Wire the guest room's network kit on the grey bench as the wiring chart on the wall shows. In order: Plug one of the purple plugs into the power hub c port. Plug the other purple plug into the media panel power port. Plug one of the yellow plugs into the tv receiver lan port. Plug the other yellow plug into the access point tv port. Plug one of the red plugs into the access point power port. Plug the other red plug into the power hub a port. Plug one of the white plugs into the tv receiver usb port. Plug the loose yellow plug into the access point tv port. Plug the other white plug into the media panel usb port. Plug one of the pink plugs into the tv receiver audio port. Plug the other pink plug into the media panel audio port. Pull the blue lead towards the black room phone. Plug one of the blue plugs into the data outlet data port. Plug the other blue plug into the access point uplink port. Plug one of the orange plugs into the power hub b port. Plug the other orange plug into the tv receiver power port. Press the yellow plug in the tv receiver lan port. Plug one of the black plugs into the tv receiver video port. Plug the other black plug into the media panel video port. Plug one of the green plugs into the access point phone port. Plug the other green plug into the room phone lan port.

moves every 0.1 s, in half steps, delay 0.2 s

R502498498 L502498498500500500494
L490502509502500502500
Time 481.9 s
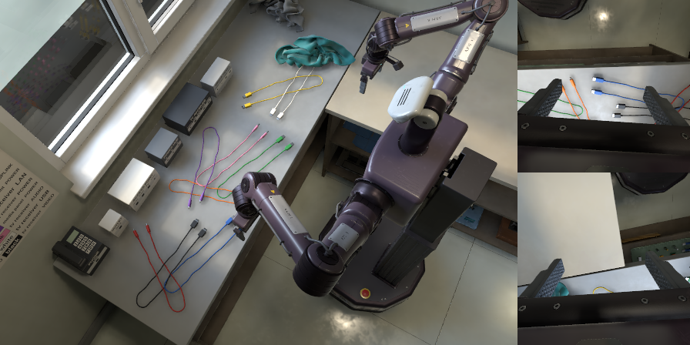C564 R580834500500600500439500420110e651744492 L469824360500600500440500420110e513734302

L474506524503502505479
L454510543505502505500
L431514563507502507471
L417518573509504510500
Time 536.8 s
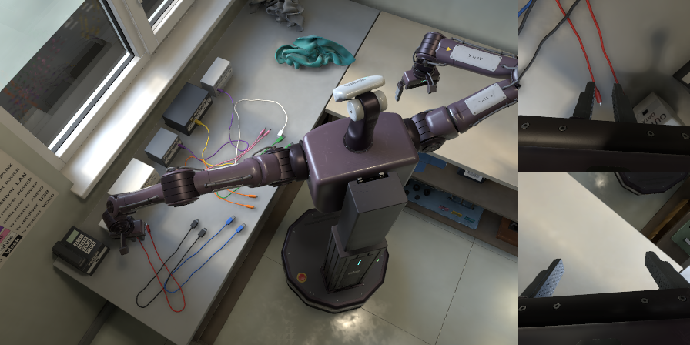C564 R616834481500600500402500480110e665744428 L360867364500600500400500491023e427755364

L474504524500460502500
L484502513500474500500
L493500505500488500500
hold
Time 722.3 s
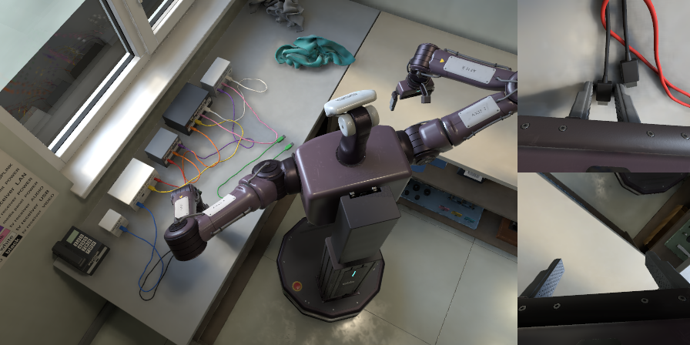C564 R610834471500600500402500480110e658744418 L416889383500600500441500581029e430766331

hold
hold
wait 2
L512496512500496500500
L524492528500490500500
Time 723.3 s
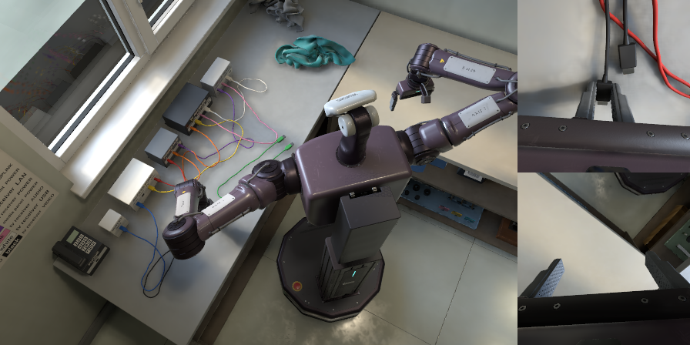C564 R610834471500600500402500480110e658744418 L421887389500600500435500576019e428768334

L531488572500472500500
L528486574500472500500
L525482579500472500500
L521476581500472500500
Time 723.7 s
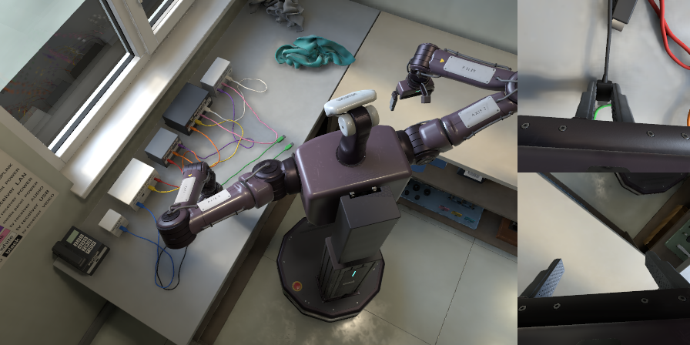C564 R610834471500600500402500480110e658744418 L428886402500600500422500563019e420774343

L517470582500472500500
L511464581500470500500
L505456578500470500500
L500452573500472500500
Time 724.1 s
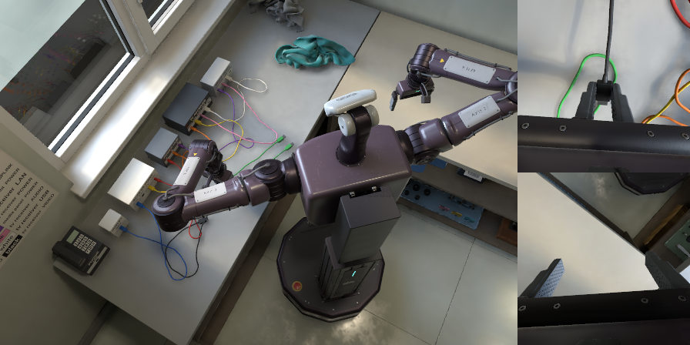C564 R610834471500600500402500480110e658744418 L433880422500600500409500543019e414781358

L498458560500476500500
L501468545500480500500
L500482522
hold
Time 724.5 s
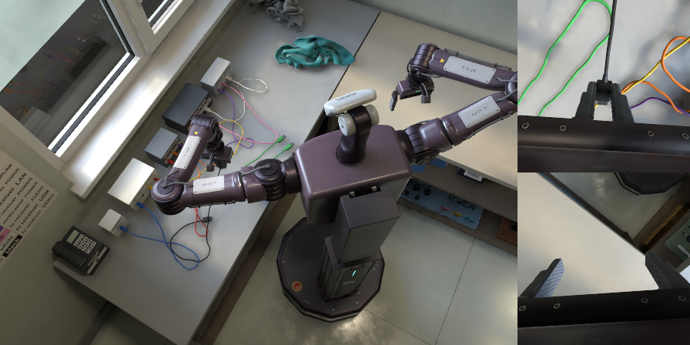C564 R610834471500600500402500480110e658744418 L434871438500600500403500522019e411784371

hold
hold
hold
hold
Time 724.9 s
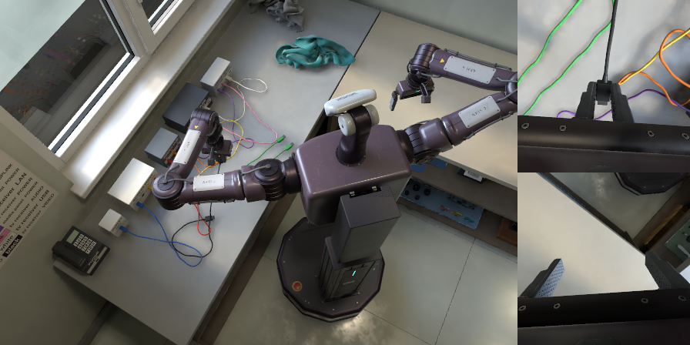C564 R610834471500600500402500480110e658744418 L434869442500600500402500518019e411785374

L500500500
hold
L500500498
hold
hold
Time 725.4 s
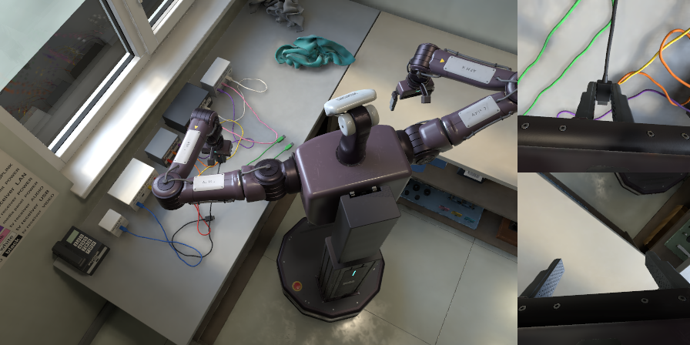C564 R610834471500600500402500480110e658744418 L434869442500600500402500518019e411785374

B501499500
B506495500
B515486500
B525477500
B534469500
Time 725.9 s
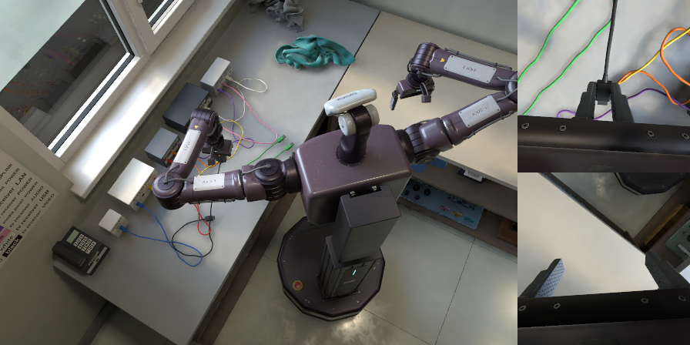C564 R610833471500600500402500480110e659744419 L434869442500600500402500518019e412785375

B540463500
B543460500
B543460500
B540463500
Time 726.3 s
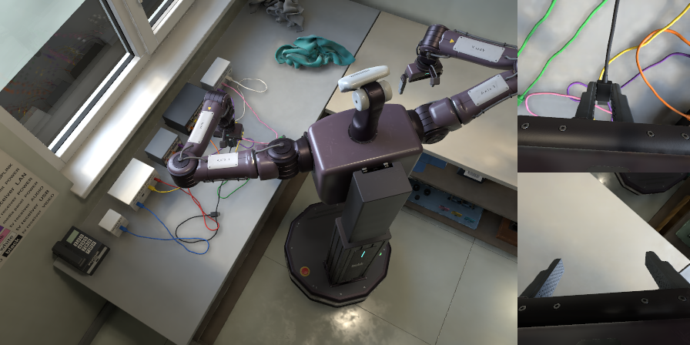C564 R620834488500600500402500480110e669744435 L444869459500600500402500518019e421785392

B534469500
B526476500
B517484500
hold
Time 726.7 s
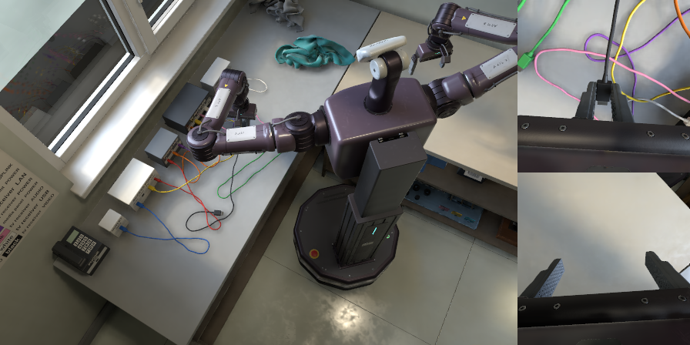C564 R634834511500600499402499480110e681744456 L458869482500600499402500518019e434785412

hold
hold
hold
hold
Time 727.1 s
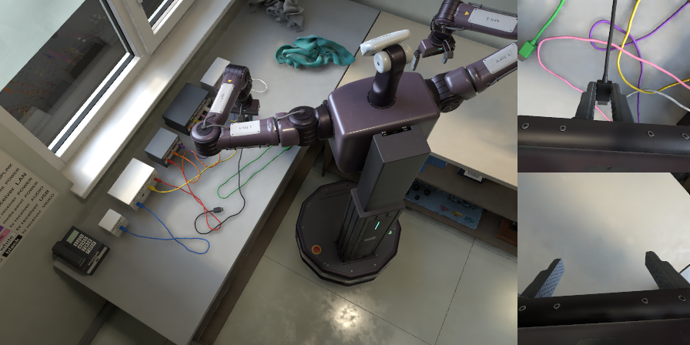C564 R636834514500600500402500480110e685744461 L459869484500600500402500518019e437785417

hold
hold
hold
hold
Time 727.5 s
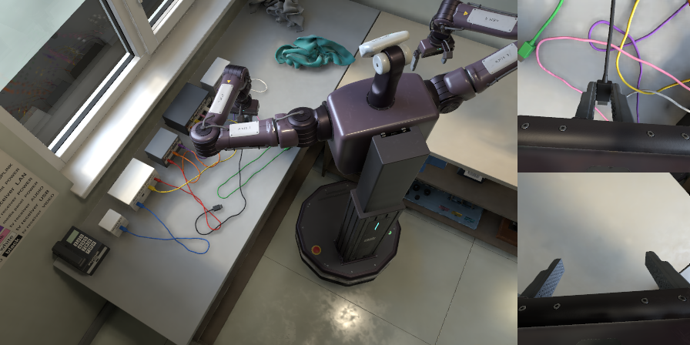C564 R636834514500600499402500480110e684744461 L459869485500600500402500518019e437785417

hold
hold
L493498507500490500500
L483498515500478500500
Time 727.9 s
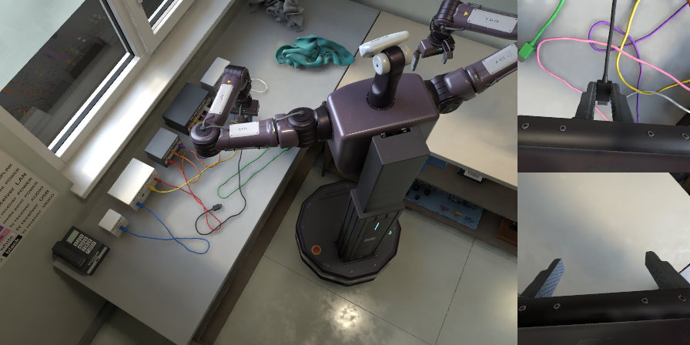C564 R636834514500600500402500480110e684744461 L459869485500600500402500518019e437785417

L469496525500462500500
L456494535500448500500
L446494544502438500500
L443498547502432502500
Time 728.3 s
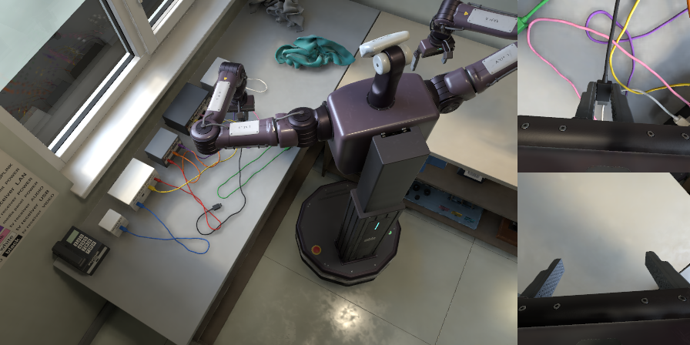C564 R636834514500600500402500480110e684744461 L455869488500600500400500501019e437786420

L443502549502430502500
L443504549502430502500
L441510549502432502500e506506552
L441518547502436502500e508504552
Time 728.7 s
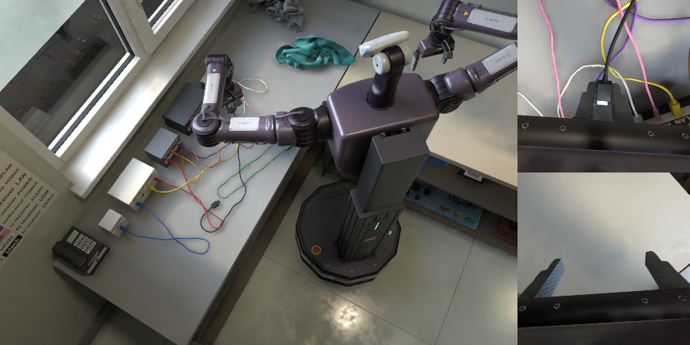C564 R635834514500600500402500480110e684744461 L443869499500600500412500452019e437787428

L444528541502450502500e512514553
L450538534502468502500e512516549
L462540522502484500500e512516540
L475530514e509516530
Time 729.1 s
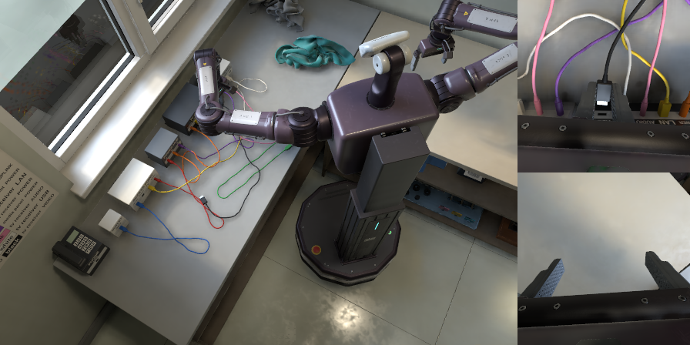C564 R636834514500600500402500480110e684744461 L430873510499600500444500417019e439790439

L489516504
hold
hold
hold
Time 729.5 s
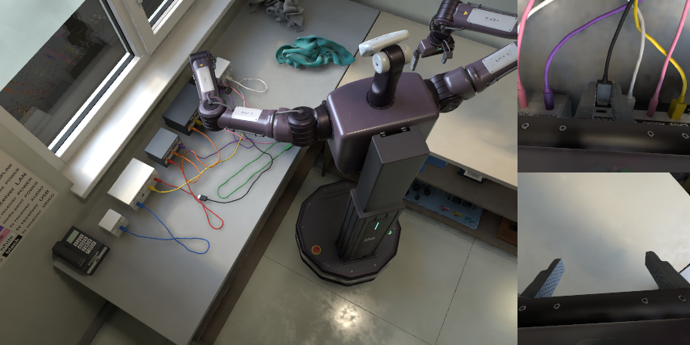C564 R635834514500600500402500480110e684743461 L424880514499600501450500413019e441792444

hold
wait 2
L504496499
hold
hold
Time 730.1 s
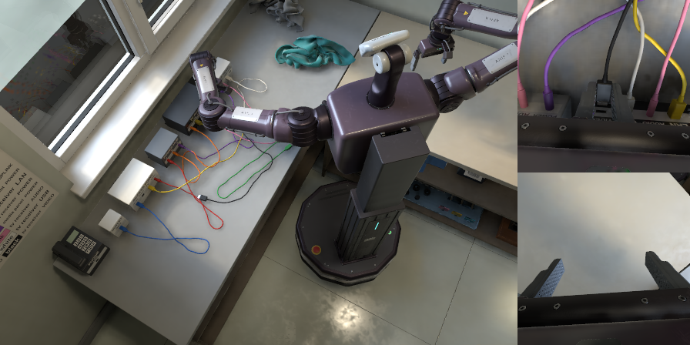C564 R635834514500600500402500480110e684743461 L424880514499600501450500413019e441792444

hold
L498498500
L494500501
L493500503
L493498505
